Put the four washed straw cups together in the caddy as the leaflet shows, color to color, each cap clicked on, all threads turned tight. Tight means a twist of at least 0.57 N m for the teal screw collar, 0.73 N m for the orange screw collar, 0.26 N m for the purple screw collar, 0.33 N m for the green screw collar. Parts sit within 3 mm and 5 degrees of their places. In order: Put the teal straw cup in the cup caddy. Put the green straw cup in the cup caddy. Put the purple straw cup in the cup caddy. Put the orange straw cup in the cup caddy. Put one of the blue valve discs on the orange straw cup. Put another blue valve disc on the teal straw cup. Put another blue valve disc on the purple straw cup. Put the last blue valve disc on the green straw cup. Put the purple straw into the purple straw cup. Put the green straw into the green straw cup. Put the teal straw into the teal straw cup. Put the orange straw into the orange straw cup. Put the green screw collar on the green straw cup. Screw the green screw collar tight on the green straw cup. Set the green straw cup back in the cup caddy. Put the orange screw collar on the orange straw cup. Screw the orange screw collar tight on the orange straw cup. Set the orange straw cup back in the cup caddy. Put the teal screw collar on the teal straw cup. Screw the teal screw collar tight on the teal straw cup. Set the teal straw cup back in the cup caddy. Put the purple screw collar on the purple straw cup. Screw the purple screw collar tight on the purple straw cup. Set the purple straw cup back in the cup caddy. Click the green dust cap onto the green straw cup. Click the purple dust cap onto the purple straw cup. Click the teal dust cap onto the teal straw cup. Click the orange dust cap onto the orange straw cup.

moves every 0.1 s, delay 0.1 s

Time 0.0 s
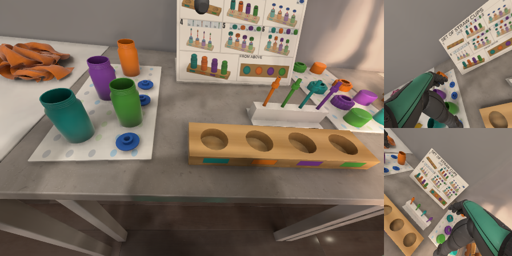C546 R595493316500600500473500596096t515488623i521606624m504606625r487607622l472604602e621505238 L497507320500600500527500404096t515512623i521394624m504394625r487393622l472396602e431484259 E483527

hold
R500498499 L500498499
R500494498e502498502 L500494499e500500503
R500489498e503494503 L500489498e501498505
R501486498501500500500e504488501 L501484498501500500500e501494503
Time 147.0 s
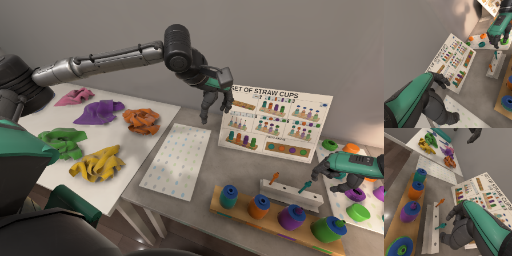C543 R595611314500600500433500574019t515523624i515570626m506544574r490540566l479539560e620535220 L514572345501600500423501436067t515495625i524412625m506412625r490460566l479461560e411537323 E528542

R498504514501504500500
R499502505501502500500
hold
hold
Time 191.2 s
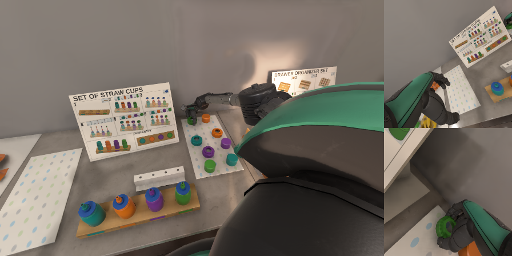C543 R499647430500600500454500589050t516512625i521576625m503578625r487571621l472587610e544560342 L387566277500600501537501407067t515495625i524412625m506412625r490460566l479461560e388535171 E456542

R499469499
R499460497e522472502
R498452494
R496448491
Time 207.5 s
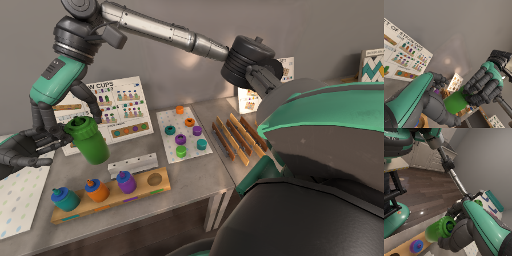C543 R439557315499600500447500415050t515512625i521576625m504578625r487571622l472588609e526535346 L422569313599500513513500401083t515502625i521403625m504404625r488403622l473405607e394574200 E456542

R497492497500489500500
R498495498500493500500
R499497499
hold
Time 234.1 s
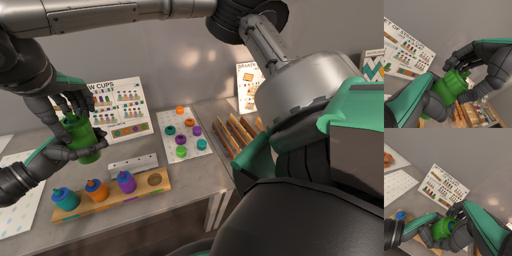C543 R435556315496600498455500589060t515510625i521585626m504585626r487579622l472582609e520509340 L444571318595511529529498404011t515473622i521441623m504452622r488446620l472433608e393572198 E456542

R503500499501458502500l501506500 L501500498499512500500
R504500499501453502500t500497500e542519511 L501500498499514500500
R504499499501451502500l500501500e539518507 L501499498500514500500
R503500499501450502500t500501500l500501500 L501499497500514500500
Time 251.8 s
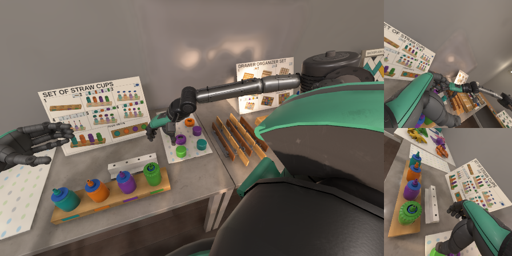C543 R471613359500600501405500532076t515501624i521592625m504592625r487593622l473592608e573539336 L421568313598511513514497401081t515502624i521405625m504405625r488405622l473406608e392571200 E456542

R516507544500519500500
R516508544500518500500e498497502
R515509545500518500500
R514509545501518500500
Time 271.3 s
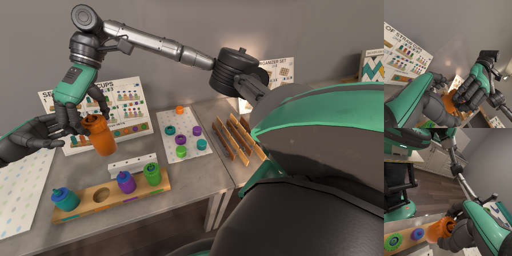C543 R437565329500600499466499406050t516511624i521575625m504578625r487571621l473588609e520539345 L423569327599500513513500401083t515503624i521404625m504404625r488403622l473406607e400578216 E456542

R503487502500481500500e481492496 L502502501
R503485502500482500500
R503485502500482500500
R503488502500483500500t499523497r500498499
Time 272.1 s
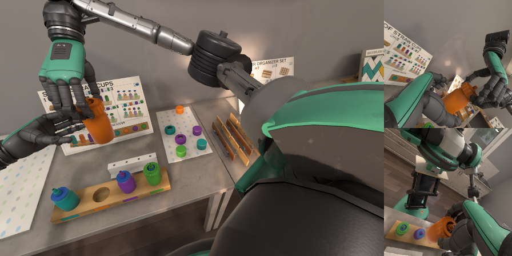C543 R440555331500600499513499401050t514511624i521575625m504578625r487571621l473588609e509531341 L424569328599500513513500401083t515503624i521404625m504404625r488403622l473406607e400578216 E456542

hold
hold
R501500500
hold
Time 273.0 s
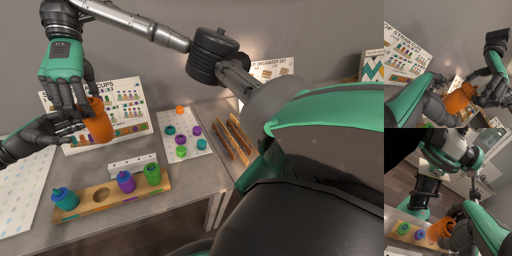C543 R440554331501600500515500401050t515511625i521575625m504578625r488571621l473588609e509530341 L424569328599500513513500401083t515503624i521404625m504404625r488403622l473406607e400578216 E456542

L506500504499500504500
L512501506498500506500
Rt502523496m501491498r500498500 L518502508497500507500
L527502507e499496502
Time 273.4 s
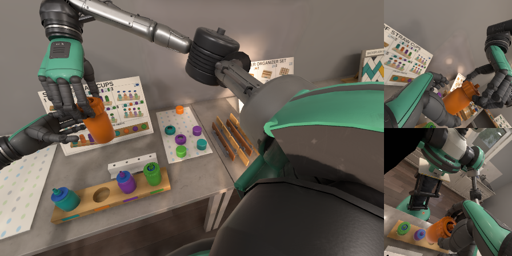C543 R440554331501600500515500401050t515511625i521575625m504578625r488571621l473588609e509530341 L428570330599507513513499401083t515503624i521404625m504404625r488403622l473406607e400577217 E456542

L533503506
R500499500500500501500 L532502504
L528502503t500496500i500503500m500503500r500503500l499504502
L521502503t500493500i500505500m500505500r500505500
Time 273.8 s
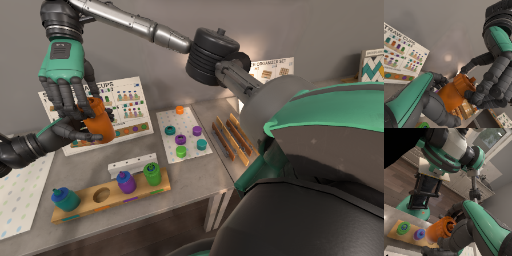C543 R440554331500600500515500401050t516512624i521575625m504578625r488571622l473588609e509530341 L441571333599509513513498401083t515503624i521404625m504404625r488403622l473406607e400577219 E456542

L514502502i500505500m500505500r500505500
L507500500t500495500i500505500m500505500r500505500
Lt500496500i500502500m500501500r500505500
Lt500487500i500506500m500503500
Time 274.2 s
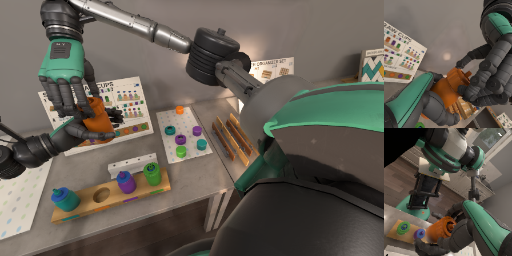C543 R440554331500600500515500401050t516512624i521575625m504578625r488571622l473588609e509530341 L446572333599509513513498401069t515495624i521411625m504410625r488410622l472410609e401578219 E456542

L500500500t500496500i500504500m500505500r500504500l501503500
Lt500495500i500505500r500505500l501505500
Lt500496500i500505500m500505500r500505500l500505500
Lt500496500i500505500m500505500r500505500l500505500
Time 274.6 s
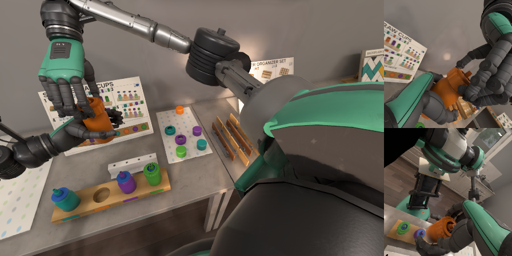C543 R440554331500600500515500401050t516512624i521575625m504578625r488571622l473588609e509530341 L446572333599509513513498401058t515488624i521416625m504415625r488415622l473414609e401578219 E456542

Lt500497500i500505500m500505500r500505500l500505500
Lt500497500i500505500m500505500r500505500l500505500
Lt500497500i500505500m500505500r500505500l500505500
Lt500497500i500505500m500505500r500505500l500505500
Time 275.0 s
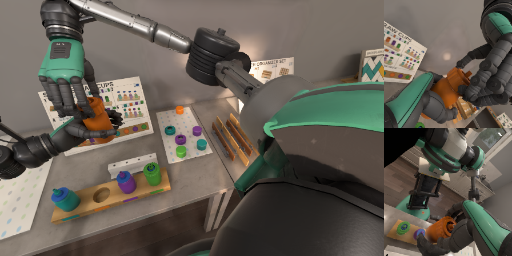C543 R440554331500600500515500401050t516512624i521575625m504578625r488571622l473588609e509530341 L446572333599509513513498401047t515484624i521422625m504421625r488421622l473421609e401578219 E456542

Lt500497500i500505500m500505500r500505500l500505500
Lt500497500i500505500m500505500r500505500l500505500
Lt500496500i500505500m500505500r500505500l500505500
Lt500501500i500505500m500504500r500505500l500505500
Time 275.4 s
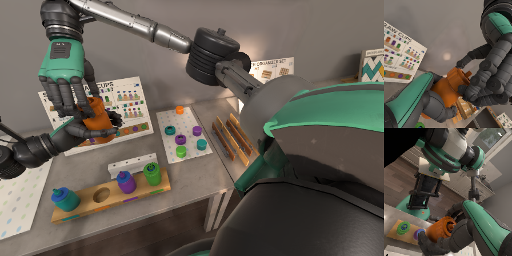C543 R440554331500600500515500401050t516511624i521575625m504578625r488571622l473588609e509530341 L446572333599509513513498401036t515480624i521429625m504428625r488428622l472428609e401578219 E456542

Li500505500m500504500r500505500l500501500
Li500505500m500504500r500505500l500499500
Li500505500m500504500r500505500
Li500505500m500504500r500505500
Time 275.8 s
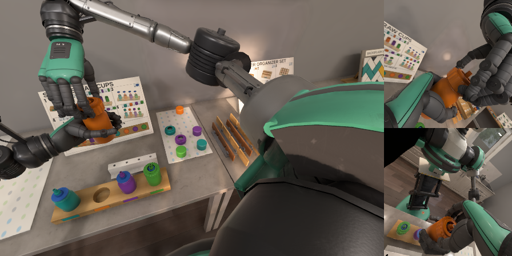C543 R440554331500600500515500401050t516511624i521575625m504578625r488571622l473588609e509530341 L446572333599509513513498401032t515482624i521435625m504433625r488435622l472428609e401578219 E456542

Li500505500m500504500r500505500
Li500499500m500504500r500505500
Li500499500m500504500r500505500
Lm500505500r500505500
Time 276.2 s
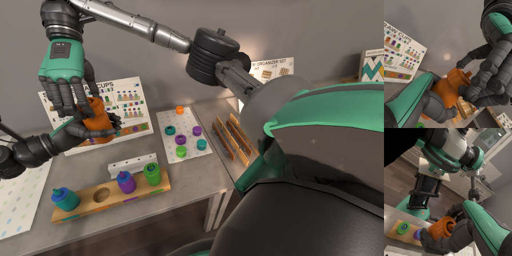C543 R440554331500600499515499401050t516512624i521575625m504578625r488571622l473588609e509530341 L446572334599509513513498401030t515482624i521437626m504437625r488440622l472428609e401578219 E456542

Lm500505500r500505500
Lm500505500r500505500
Lm500505500r500499500
Lm500505500r500499499
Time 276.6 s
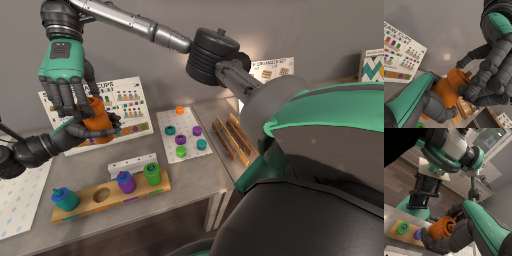C543 R440554331500600499515499401050t516512624i521575625m504578625r488571622l473588609e509530341 L446572333599509513513498401028t515483624i521436626m504443625r488444622l472428609e401578219 E456542

Lm500505500
Lt500492499i500504499m500501499r500501499
Lt501478496i499511497m500503498r500502499l500501500
Lt503467491i499517494m500505497r500503499l500502500
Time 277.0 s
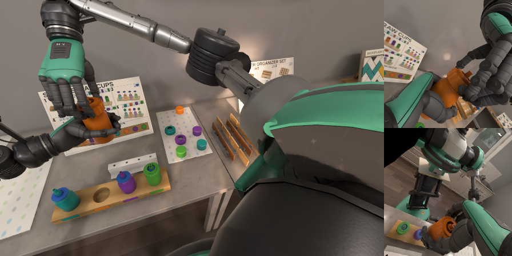C543 R440554331500600499515499401050t516512624i521575625m504578625r488571622l473588609e509530341 L446572333599509513513498401019t515478624i521439625m504448624r488443621l472428609e401578219 E456542

Lt503467489i499518493m500506496r500505498
Lr501506498l501503500
Lt503473491i499514495m500503498l501503500
Li499512497l501503500
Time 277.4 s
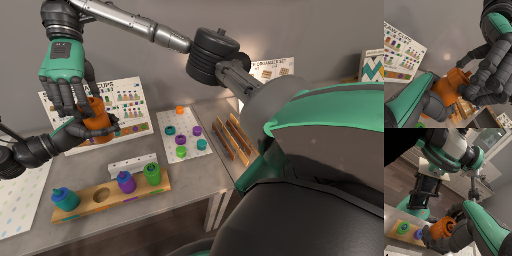C543 R439554331500600500515500401050t516511624i521575625m504578625r488571621l473588609e509530341 L446572333599509513513498401010t515472622i521443623m504452621r488444621l472429609e401578219 E456542

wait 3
Rt500519498i499490498m501493499
Rt499515498i499492498m501494499
R500500499500507500500t499513499i499493499 L500499500500499500500t502473491i500514495m500501500l501503500
R500500498500520499500t499512499i500494499m500495499
R500500497501534499500t501513499 L500499500499498500500
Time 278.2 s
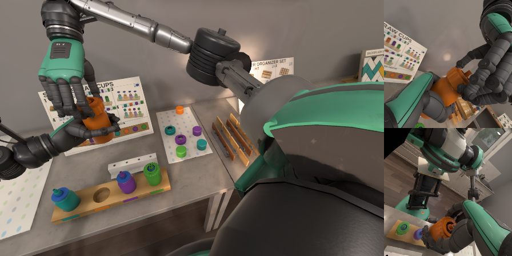C543 R439554331500600499511499401051t515510624i521574625m505577625r488571621l473588609e510531342 L446572334599509514514498401011t516473622i521441624m504452622r488445620l472431609e402578219 E456542

R500500498501544500500t502514499e543503511 L501499501499497500500
R500500498500550501500t502516499i499494499 L501499501500497501500
R499499497500551500500t503516499e546496507 L500499500500497501500
R498501497500551500500i499493499 L499501500499497500500t502474492i499511497m500502499e495502496
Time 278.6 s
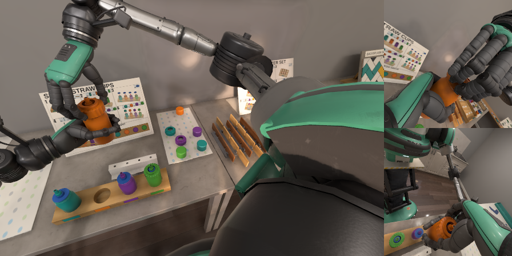C543 R439556330500600500452500412051t514510624i521574625m504577625r488571621l473588609e526533346 L446573334598510517518498402010t515473622i521443623m504451622r488445620l472431609e402579218 E456542

R496501498500552500500r500499500 L498500500499497500500
R496496499500552500500 L498495501500497500500
R498501499500551500500 L499501500500497500500
R498500499501551500500 L499500500500496500500i499513496l501503499
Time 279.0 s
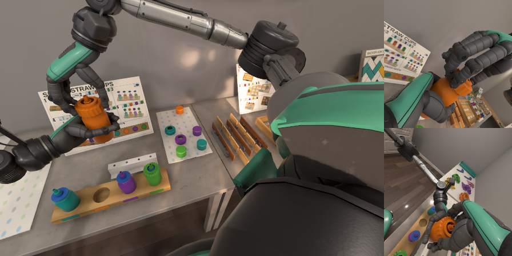C543 R437555330500600499402500480051t514511625i521575625m504578625r487571622l473588609e542527346 L446572334597509522522498403011t515473622i521442623m504451622r488445620l472431609e400578216 E456542

R497500500501551499500 L499500501499496500500
R496500500500551499500 L498499501499497500500
R497500501500552499500t504514499m501494499 L498499501499497500500
R498500501501552499500e464479494 L498500501499497501500
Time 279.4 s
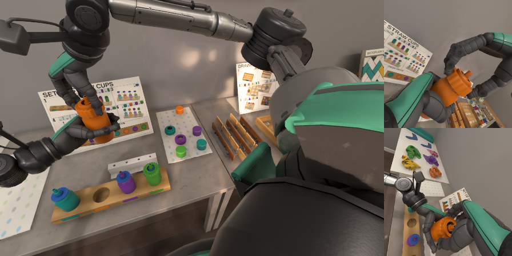C543 R436555330499600499411500545050t514511625i521575625m504578625r487572622l473588609e538522345 L446572335596509527527498404011t515473622i520442623m504452622r488445620l472432609e400578215 E456542

R498500502501551499500t504512499i500493499 L499499501500497501500
R499500502501547499500t501506500i500496500m500497500r500499500l500501500 L499499501500497500500
R500500501501541499500t499500500i500499500m499500500r500501500l500501500e465483488 Li500511497
R500500500501528499500t499499500i499501500m500501500e476481488 L501499501499499500500
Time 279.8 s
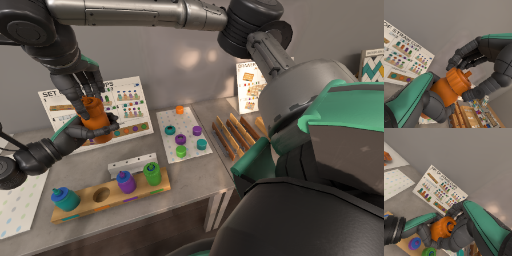C543 R436555332499600500472500596051t515511625i521576626m504579626r487572622l472589609e520513341 L445572335594509532532499405011t515473622i520442623m504452622r488445620l472432609e399578213 E456542

R501499500500513499500t500498500i499501500m500501500r500501500l500501500
Rt500497500i500502500m500501500r500501500l500502499 Li499513496
Rt500497500i500503500m500502500r500502500l500503499
Rt500494499i500511499m500508499r500511499l500507497 Li499512496
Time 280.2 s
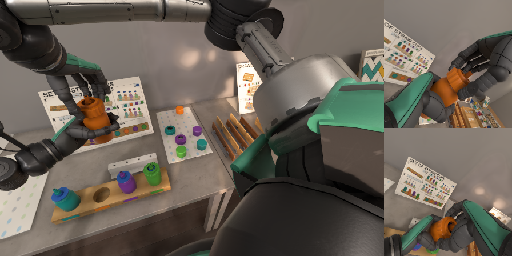C543 R436555332499600500490500600056t514509625i521578626m504581626r487575622l472590609e517511340 L445572335594510533533498406011t515473622i521442624m504452622r488445620l472432609e399577213 E456542

Rt500497499i500512499m500508499r501514499
Ri500508500m500505500r501511499l500502499
R500500499t501501500i500501500m500501500r500504500l500501500
R502500498500500502500m500499500l499500500
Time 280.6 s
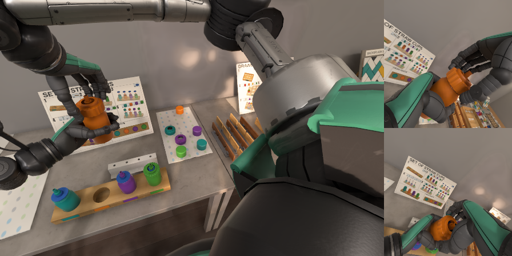C543 R436555332499600500490500600069t514505624i521590625m504589625r488588621l473593608e517511340 L445572335594510533533498406011t515473622i520442623m504452622r488446620l472432609e399577213 E456542

R504500498500493502500i500498500l500499500 L501500500500501500500
R503499498500479502500m500499500l500498501 L501500499500504500500
R502499499501465501500l500497501 L501499499500507500500
R503500499501455501500e542511509 L501499499500508500500
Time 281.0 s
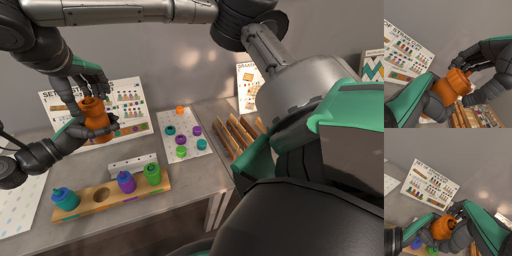C543 R436555331497600500476500597067t515506624i521588625m504588625r487588622l473592608e522512342 L445572335595509530530498405011t515473622i520442623m504452622r488446620l472432609e399578214 E456542

R504500498501449501500 L501500498500509500500
R504499498501447501500 L501500498500510500500
R504499499501448502500 L500500498499510500500
R503500500501449502500 L500499498499509500500
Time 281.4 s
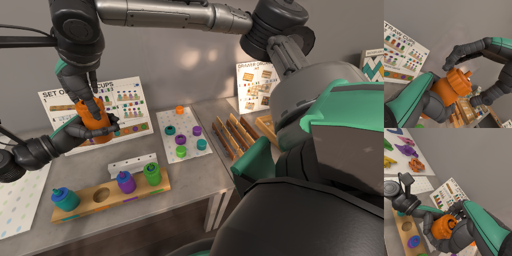C543 R438555330497600499417498556067t515506624i521587625m504588625r487588622l472590609e539519345 L446572334598509517517498402011t515473622i520442623m504452622r488446620l472432609e401578218 E456542

R503500501501450502500e514515501 L499499498500509500500
R502499502501450502500 L500499499500509500500
R502499502501450501500 L500500499500509500500
R502501502500448501500 L500500498500509500500
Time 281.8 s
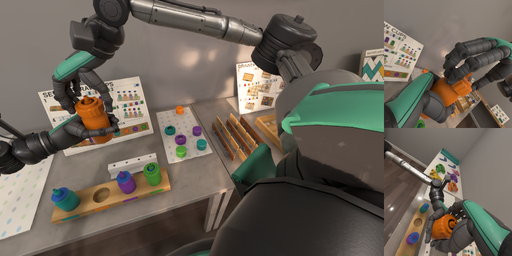C543 R439555330496600499403496474067t515506624i521587625m504588625r487588622l472590609e544528346 L446572333600509501502497400011t515473622i520442623m504452622r488446620l472432609e403577225 E456542

R502500503500447501500e467509503 L499499498500509500500t501474493i500511497r500503499
R501500503501447501500 L499499498500509500500
R500500502501447501500 L500499498500510500500
R500501502501447501500e449497493 L500500498499510500500
